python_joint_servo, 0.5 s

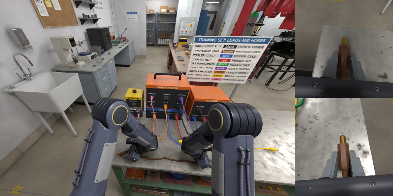R joints -23 44 -24 122 -70 52 158, 376 -328 16, 0 -71 -71, -100 0 0, 21. L joints -29 53 -3 112 -57 71 165, 375 178 16, 0 71 -70, 100 0 0, 22. Torso joints 511. Base. Camera 60 8 690, 80 8 -59, 10 -100 0
right.servo_j([-0.404, 0.776, -0.417, 2.125, -1.225, 0.916, 2.752])
right.gripper.move(0.021)
left.servo_j([-0.504, 0.926, -0.046, 1.957, -0.992, 1.240, 2.883])
left.gripper.move(0.022)
torso.move(0.511)
base.move(0.000, 0.000, 0.000)

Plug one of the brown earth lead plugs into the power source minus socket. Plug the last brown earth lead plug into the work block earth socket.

right.servo_j([-0.426, 0.706, -0.414, 2.132, -1.192, 0.960, 2.690])
right.gripper.move(0.000)
left.servo_j([-0.516, 0.866, -0.039, 1.963, -0.968, 1.279, 2.842])
left.gripper.move(0.000)
